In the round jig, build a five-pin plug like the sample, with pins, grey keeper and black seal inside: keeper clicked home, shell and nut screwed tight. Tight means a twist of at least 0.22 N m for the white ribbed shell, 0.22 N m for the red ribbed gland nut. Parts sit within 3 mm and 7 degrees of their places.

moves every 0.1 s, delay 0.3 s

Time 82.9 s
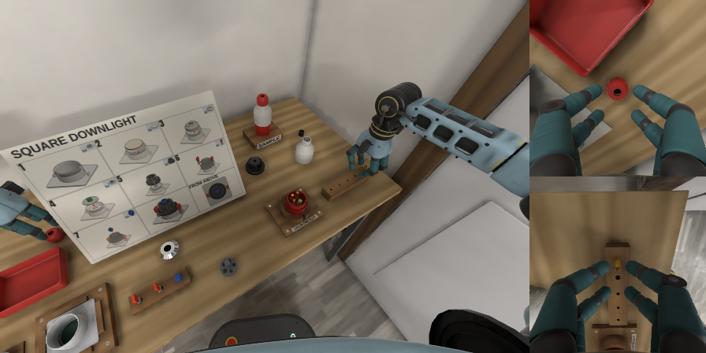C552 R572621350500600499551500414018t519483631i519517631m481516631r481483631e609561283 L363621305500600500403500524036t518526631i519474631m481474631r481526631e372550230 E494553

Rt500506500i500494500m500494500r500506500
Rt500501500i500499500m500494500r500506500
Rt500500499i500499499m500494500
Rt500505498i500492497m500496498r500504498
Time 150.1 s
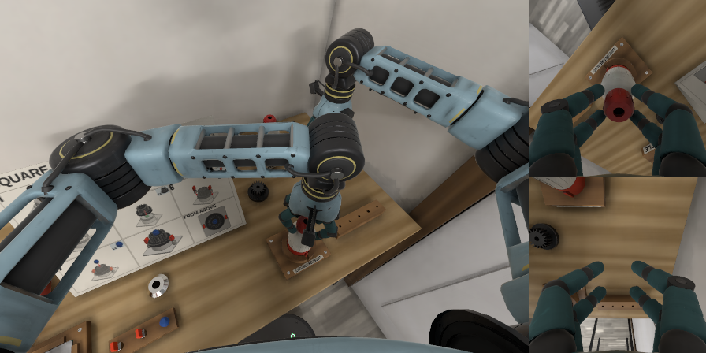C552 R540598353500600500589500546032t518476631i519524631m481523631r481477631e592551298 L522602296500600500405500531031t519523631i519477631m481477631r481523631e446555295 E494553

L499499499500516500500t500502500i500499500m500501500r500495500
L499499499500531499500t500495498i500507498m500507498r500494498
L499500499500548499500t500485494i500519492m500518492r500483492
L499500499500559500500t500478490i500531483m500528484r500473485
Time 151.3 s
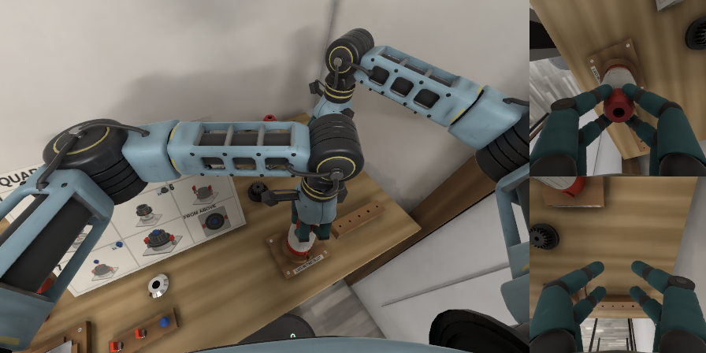C552 R540598353500600500589500546032t518476631i519524631m481523631r481477631e592551298 L522602296499600499503501600010t520513630i519486631m481490629r481512629e446553296 E494553

L500499499500569499500
L499499499500569500500
L499499499500569500500
L499499498500569499500
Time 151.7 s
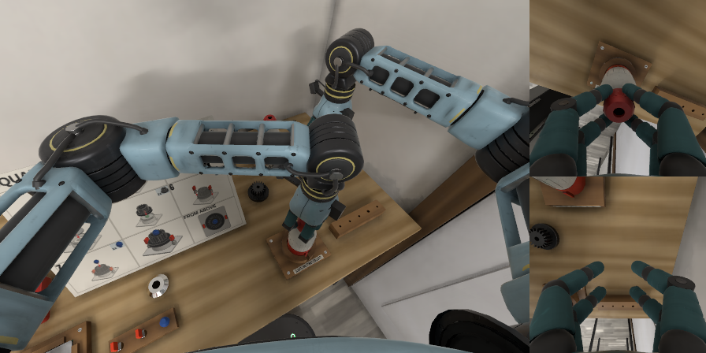C552 R540598353500600500589500546032t518476631i519524631m481523631r481477631e592551298 L522602296500600500574500567011t521513630i519486631m481490629r481512629e446551296 E494553

L499499498500569499500
L499499499500569499500
L499499499500569500500i501533479r501473484e499501500
L500499499499569500500i501534479m501526485r501473484
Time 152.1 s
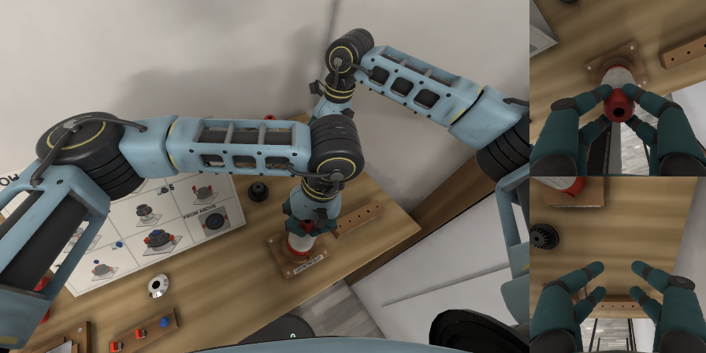C552 R540598353500600500589500546032t518476631i519524631m481523631r481477631e592551298 L522602296499600500600501493011t521513630i519486631m481490629r481512629e446550296 E494553

L500499498499569500500
L499499498499569500500
L499500499500569500500
L499500499500569500500
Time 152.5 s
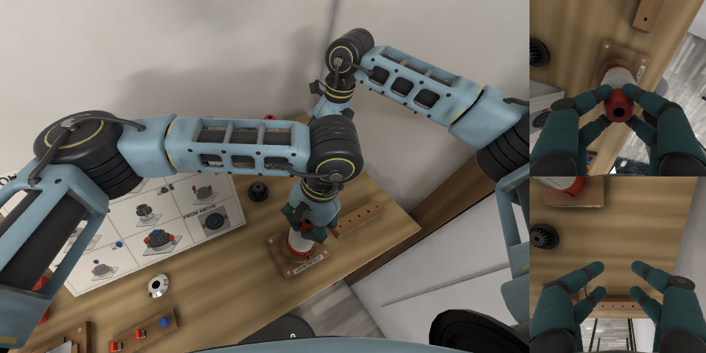C552 R540598353500600500589500546032t518476631i519524631m481523631r481477631e592551298 L522602296500600500564500423010t521513630i519486631m481490629r481512629e445550296 E494553

L499499499500569500500
L499499498499569500500t497480490i501534479m501526485r501473485
L499500499499569500500i501534478m501525485r501473484
L499500499499568500500i501534478m501525485r501473484
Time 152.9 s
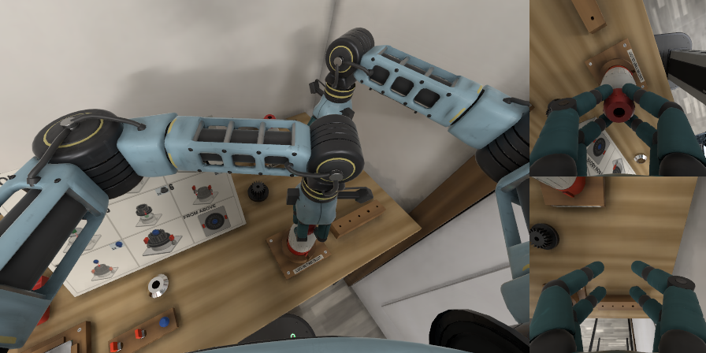C552 R540598353500600500589500546032t518476631i519524631m481523631r481477631e592551298 L522602296500600500489500401010t521513630i519486631m481490629r481512629e445549296 E494553

L499500499500562500500i501534478m501525485r501473484
L499499499500553500500i501534478m502525485r502473484
L499499499500535500500i501534478m502525485r502473484
L499499499500518500500i502534478m502525485r502473484
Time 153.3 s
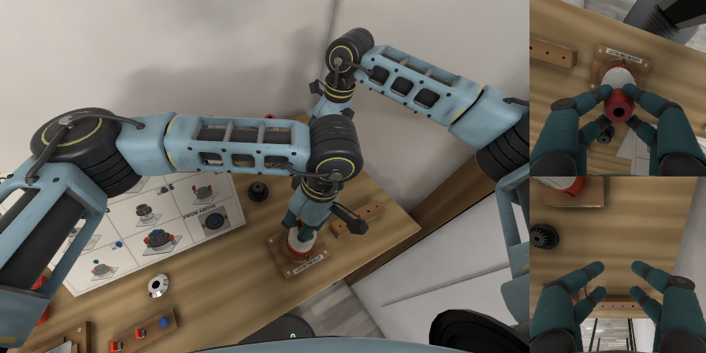C552 R540598353500600500589500546032t518476631i519524631m481523631r481477631e592551298 L522602296500600500421500439010t520513630i519486631m481490629r481512629e445549296 E494553

Lt497482492i502531481m502522488r502476487
Lt497486494i502526486m502516492r502482491
Li502526486m502516492r502482491
Li502527485m502516492r502482492
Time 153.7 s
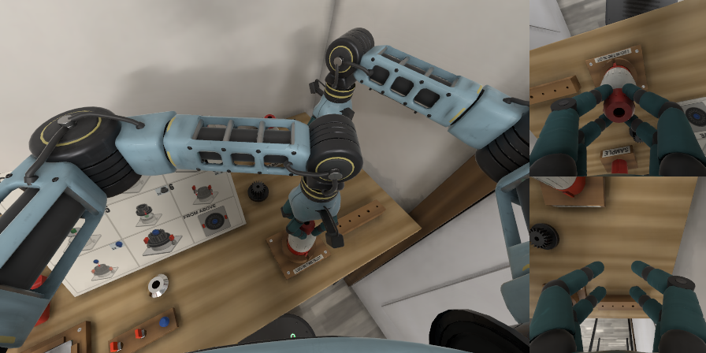C552 R540598353500600500589500546032t518476631i519524631m481523631r481477631e592551298 L522603296500600500402500483010t520513630i519486631m481490629r481512629e445549296 E494553

Lt499492497i501514494m501509496r501490496
Lt500499500i500501500m500501500r500499500
L499500499500491500500t500502500i500498500m500498500r500502500
L499500499500477500500t500504500i500496500m500496500r500504500
L499500499500460500500t499508500i500492500m500490500r500508500
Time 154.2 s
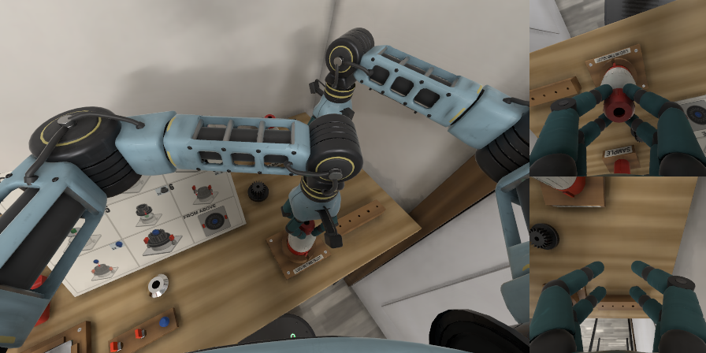C552 R540598353500600500589500546032t518476631i519524631m481523631r481477631e592551298 L522602296500600500401500484012t520514630i519486631m481489630r481513630e445549296 E494553

L499500499501446500500t499509500i500491499m500488500r500510500
L499499498501437500500t498508501i500494500m500491501r500511501e499503500
L499499498500433500500t499503501i500498500r500508501
L499499498500431500500r500502501
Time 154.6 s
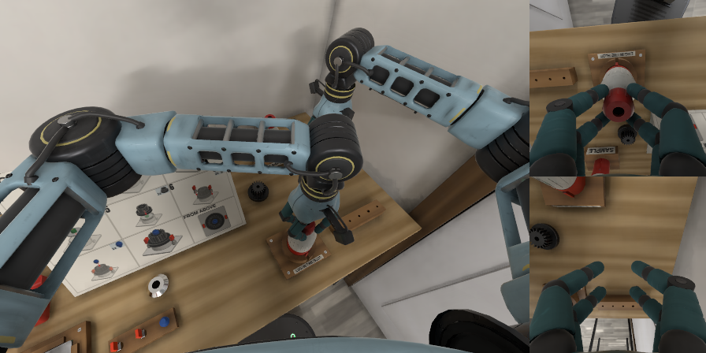C552 R540598353500600500589500546032t518476631i519524631m481523631r481477631e592551298 L522602296500600499410500456024t520520630i519480631m481483630r481518630e445549296 E494553

L499499499500431500500r500498500
L499500499500431500500r500497500
L499500499500431500500
L499500499500431500500e500504500
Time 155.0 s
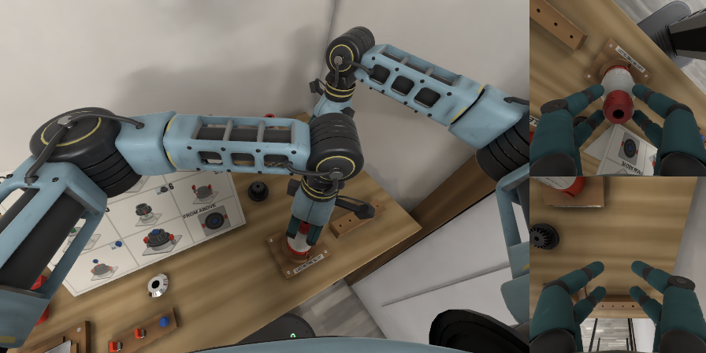C552 R540597353500600500589500546032t518476631i519524631m481523631r481477631e592550298 L522602296500600500467500405032t519524631i519476631m481476631r481526631e445549296 E494553

L499499499500431500500
L499499499500431500500
L499499499501431500500
L499499499501431500500
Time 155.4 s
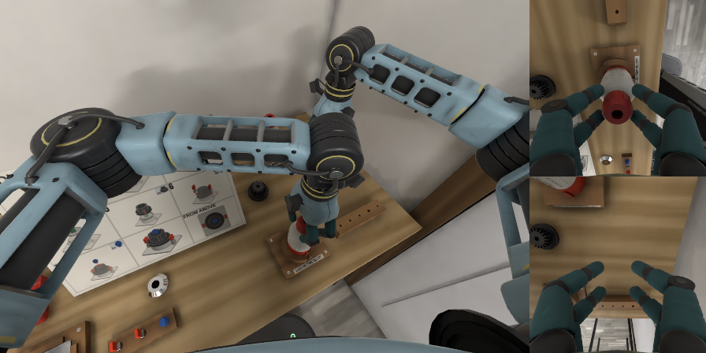C552 R540597353500600500589500546032t518476631i519524631m481523631r481477631e592550298 L522602296500600499546500411032t519524631i519476631m481476631r481524631e445549296 E494553

L499499499500432500500e501504499
L500499499500432500500
L500500499500431500500
L499500498500431501500
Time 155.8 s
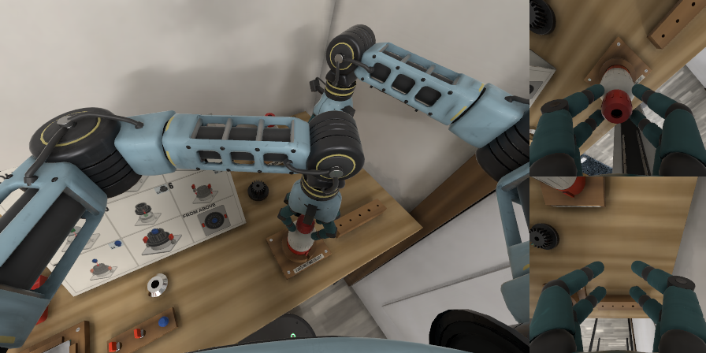C552 R540597353500600500589500546032t518476631i519524631m481523631r481477631e592550298 L522601296500600500596500472032t519524631i519476631m481476631r481523631e445549296 E494553

L499499499500431500500
L499499499500431500500
L499500499500431500500
L499500499500431500500
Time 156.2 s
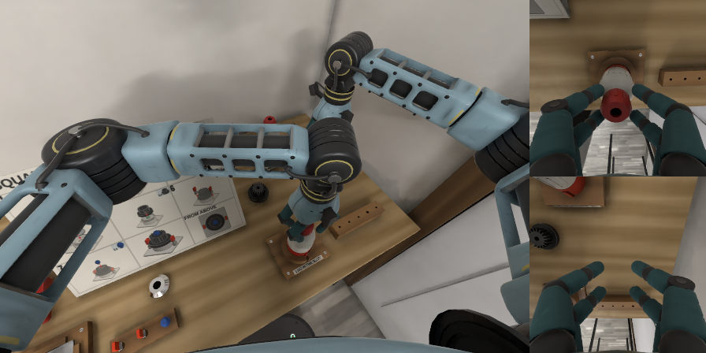C552 R540599353500600499589500546032t518476631i519524631m481523631r481477631e592551298 L522604296500600500587500549032t519524631i519476631m481476631r481523631e445553296 E494553

L499499499500431500500
L499499499500432500500
L499499498500432500500
L499499498500431500500
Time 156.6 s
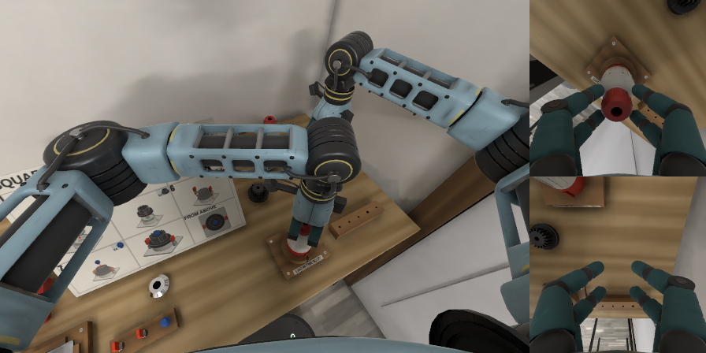C552 R540599353500600500589500546032t518476631i519524631m481523631r481477631e592551298 L522604296500600500524500597032t519524631i519476631m481476631r481523631e445553296 E494553

L499499499500431500500
L499500499500435500500
L500500499500441500500
L500500499500456500500
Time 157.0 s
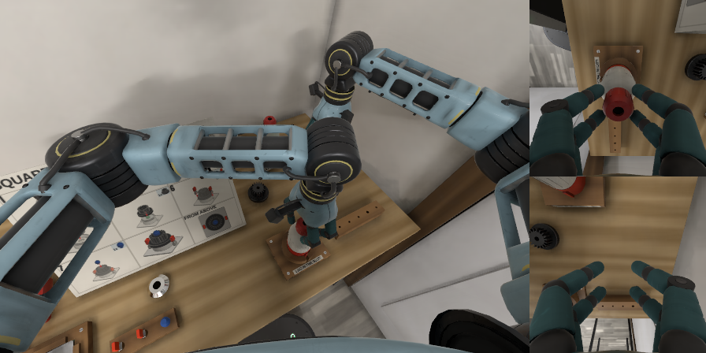C552 R540599353500600500589500546032t518476631i519524631m481523631r481477631e592551298 L522603296500600500447500585032t519524631i519476631m481476631r481523631e445554295 E494553

L499499499500474500500
L499499499
hold
hold
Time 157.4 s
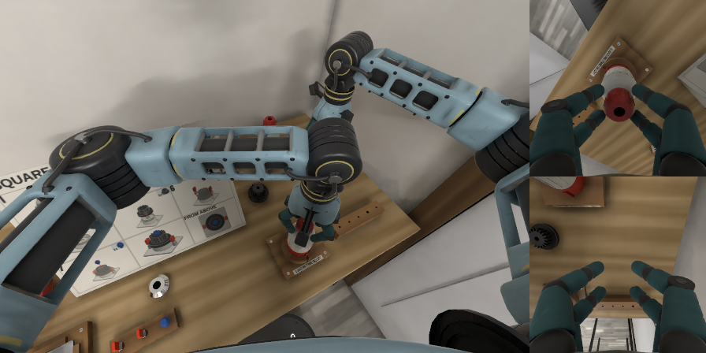C552 R540599353500600500589500546032t518476631i519524631m481523631r481477631e592551298 L522603296500600500407500537032t519524631i519476631m481476631r481523631e446555295 E494553

hold
Lt499488500i500511500m500511500r500489500
Lt499493498i500509498m500508498r500492498
Lt500495499i500504500m500504500r500497500
L499500499500503500500t500501500m500505500r500501500
L499499499500516500500t500491497i500511496m500511496r500488496
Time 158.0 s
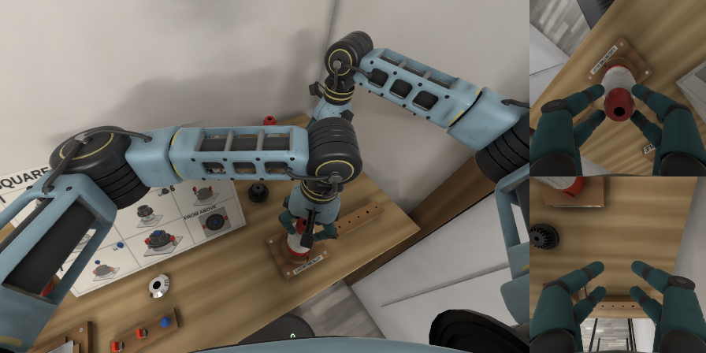C552 R540599353500600500589500546032t518476631i519524631m481523631r481477631e592551298 L522603296500600500405500532029t519522632i519478631m481478631r481522631e446555295 E494553

L499499499500531500500t500482493i500525489m500524489r500475489
L499500499500548500500t500481492i500526487m500523488r500473487
L499499499500559500500i500525487m500524487r500475487
L499499499500566500500t499483492i500527485m500526486r500474486
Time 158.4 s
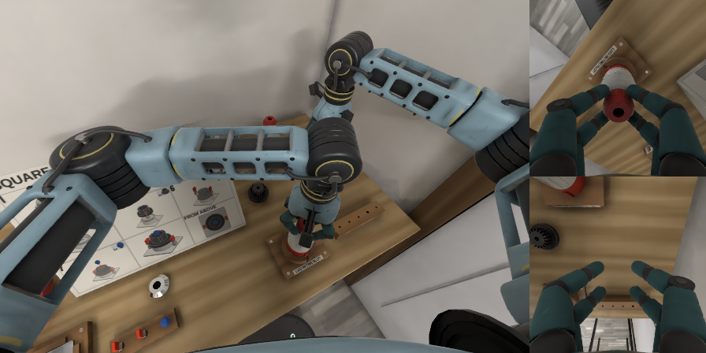C552 R540599353500600500589500546032t518476631i519524631m481523631r481477631e592551298 L522603296500600500407500536018t519517631i519483631m481485631r481518631e446555295 E494553

L499499499500568500500t499481490i500530482m500528483r500471483
L499499499500569500500
L499499499500569500500
L499499499500569500500i500529483
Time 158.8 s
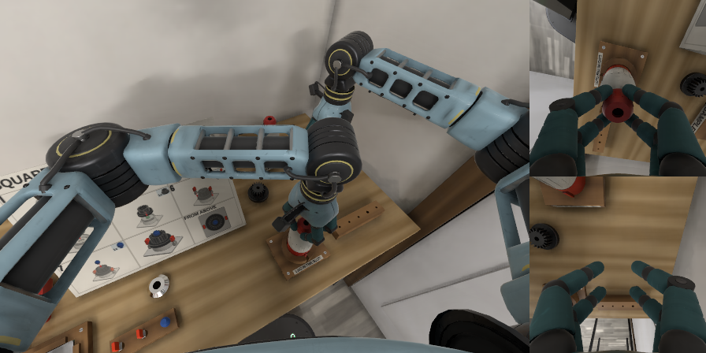C552 R540599353500600500589500546032t518476631i519524631m481523631r481477631e592551298 L522604296500600500446500584010t520513629i519486630m481487629r481513629e445554295 E494553

L499499499500569500500
L499499498500569500500
L499499498500569499500
L499499499500569499500
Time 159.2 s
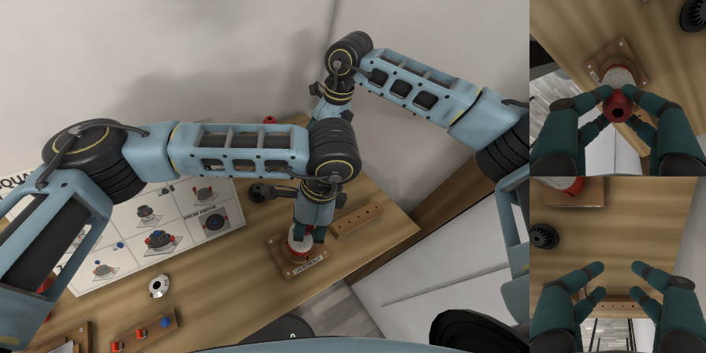C552 R540599353500600500589500546032t518476631i519524631m481523631r481477631e592551298 L522604296500600500523500597009t520512629i519487630m481488629r481513629e445552296 E494553

L499499499500569499500
L499499499500569500500
L500499499500569500500
L500499499500569500500
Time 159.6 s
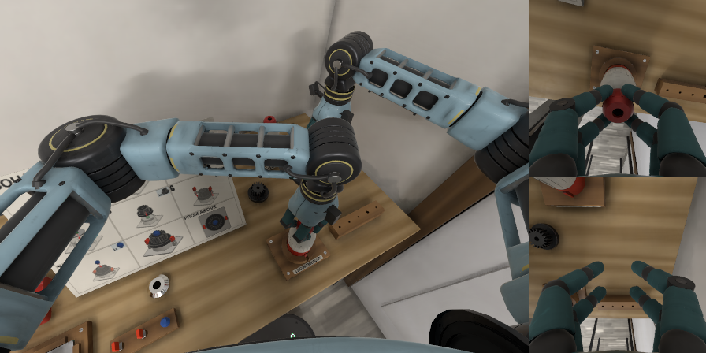C552 R540599353500600500589500546032t518476631i519524631m481523631r481477631e592551298 L522604296500600500586500551009t520512629i519487630m481488629r481513629e445551296 E494553

L499499499500569499500
L499499499500569499500
L499499499500569499500
L499499498500569500500
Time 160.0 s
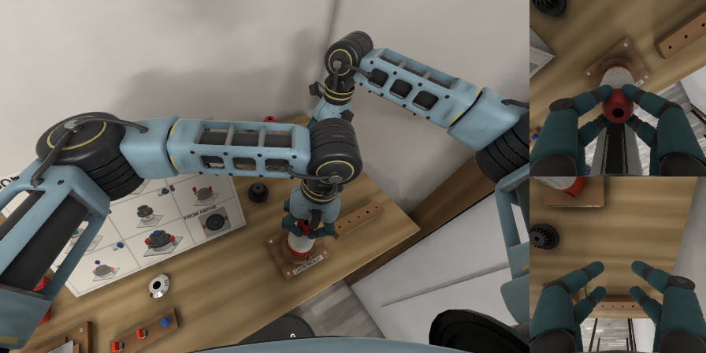C552 R540599353500600500589500546032t518476631i519524631m481523631r481477631e592551298 L522604296499600500596501473009t520512629i519487630m481488629r481512629e446550296 E494553

L499499498500569500500
L499499498500569500500e499502500
L499499499499569500500
L499500499499569500500
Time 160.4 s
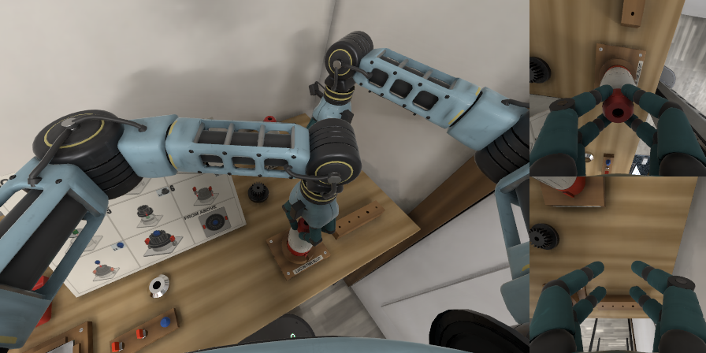C552 R540599353500600500589500546032t518476631i519524631m481523631r481477631e592551298 L522604296500600500547500412009t520512629i519487630m481488629r481512629e445549296 E494553

L500500499499569500500
L500499499500569499500
L499499499500568499500
L499499499500562500500
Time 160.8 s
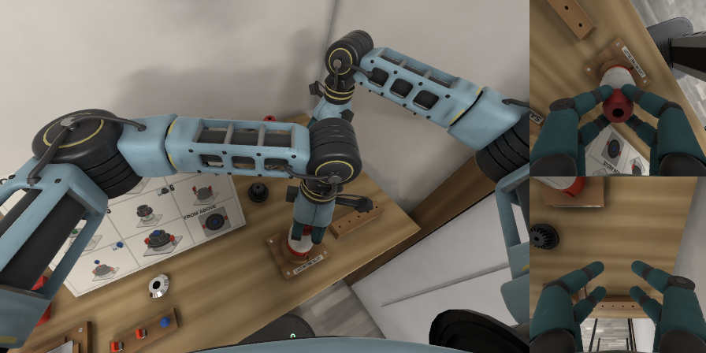C552 R540599353500600500589500546032t518476631i519524631m481523631r481477631e592551298 L522604296500600500469500405009t520512629i519487630m481488629r481512629e445549296 E494553

L499499499500553500500
L499499498500535500500
L499499498500518500500
Lt498485493i500526486m500524487r500475486
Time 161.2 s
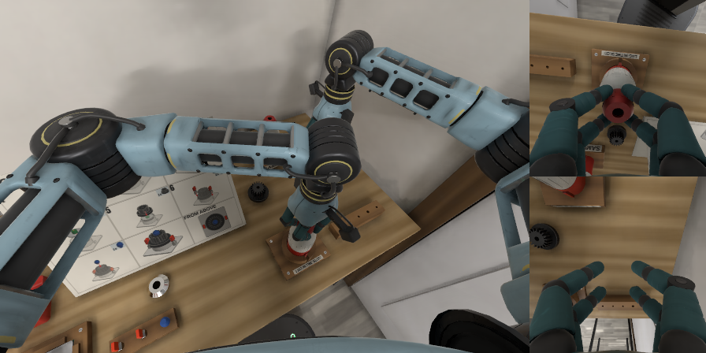C552 R540599353500600500589500546032t518476631i519524631m481523631r481477631e592551298 L522604296500600500411500455009t520511629i519487630m481488629r481512629e445549296 E494553

L499499499t498489495i500520490m500518491r500481491
hold
hold
Lt499490496i500518492m500516492r500483492
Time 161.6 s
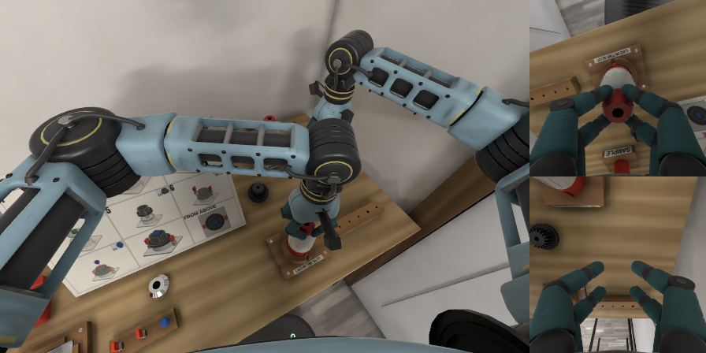C552 R540599353500600500589500546032t518476631i519524631m481523631r481477631e592551298 L522604296500600500401500484009t520512629i519487630m481488629r481512629e445549296 E494553

L499499499500497500500t499498499i500507497m500506497r500493497
L499499499500484500500t499508502i500495501m500493501r500506501
L499499499500469500500t499511502i500490502m500489502r500510502
L499499499500453500500t499511502i500489502m500488502r500511502
L499500499500442500500t499509501i500490501m500490502r500510501
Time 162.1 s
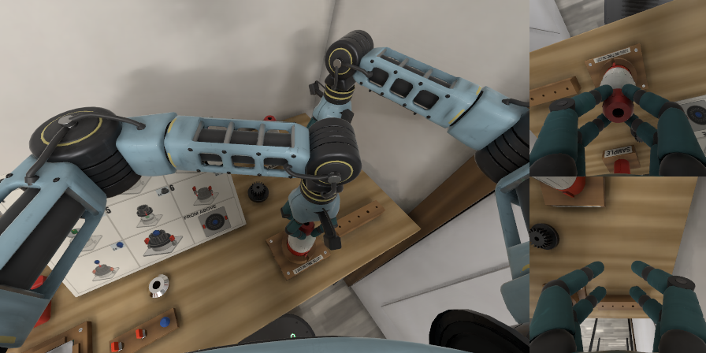C552 R540599353500600500589500546032t518476631i519524631m481523631r481477631e592551298 L522604296500600500401500483010t520513629i519486630m481487629r481513630e445549296 E494553

L499500499500436500500t499503500i500496500m500496500r500505500
L499500499500433500500t499500500i500500499r500501500
L499499499500433500500t500498500m500501500r500499500e500503500
L499499499501432500500i500501500m500501500
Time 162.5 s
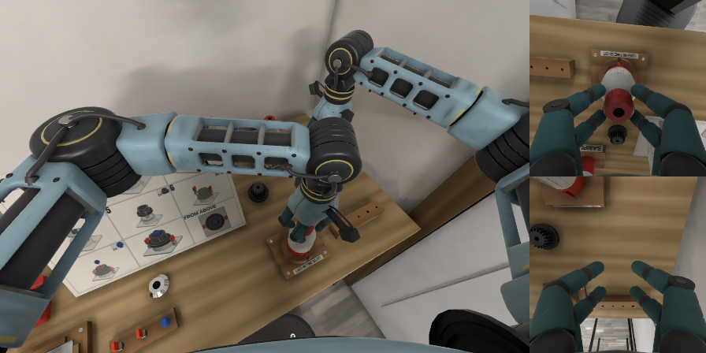C552 R540599353500600500589500546032t518476631i519524631m481523631r481477631e592551298 L522604296500600500419500441032t519524631i519477632m481477631r481523631e445549296 E494553

L500499499501433500500r500499500
L500499498501433500500
L499499498500433500500
L499499499500432500500e499504500
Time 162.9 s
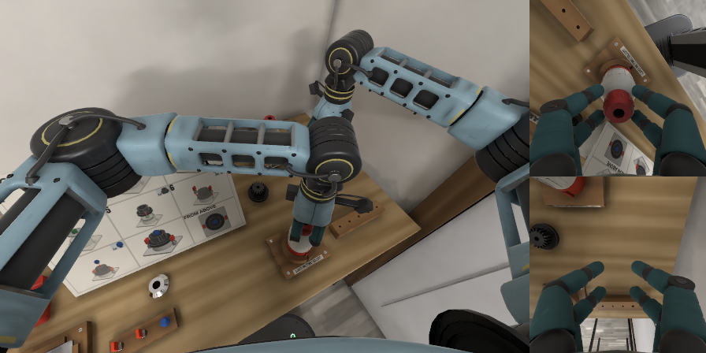C552 R540599353500600500589500546032t518476631i519524631m481523631r481477631e592551298 L522603296500600499485499401032t518524631i519476631m481476631r481524631e445549296 E494553

L499499499500432500500
L499500499500432500500
L499500499501433500500
L499500499501433500500
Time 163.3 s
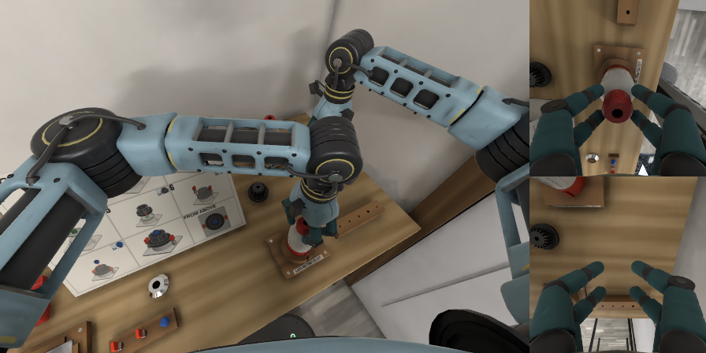C552 R540598353500600500589500546032t518476631i519524631m481523631r481477631e592551298 L522603296500600500559500419032t519524631i519476631m481476631r481524631e445549296 E494553

L499499499500433500500e500505499
L499499499500434500500
L499499499500439500500
L499500498500448500500
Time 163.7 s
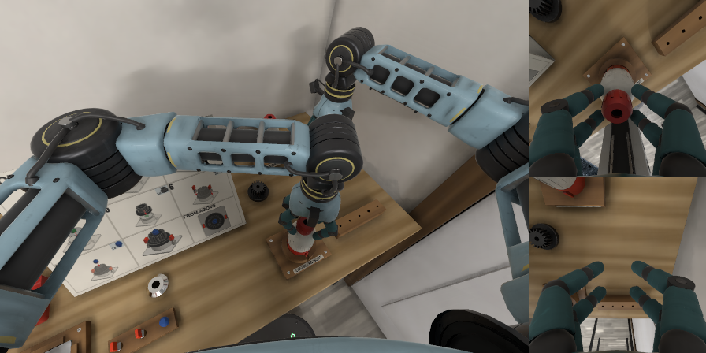C552 R540598353500600500589500546032t518476631i519524631m481523631r481477631e592550298 L522602296500600500599500485032t519524631i519476631m481476631r481524631e445549296 E494553

L500500498500465500500
hold
hold
L499499499
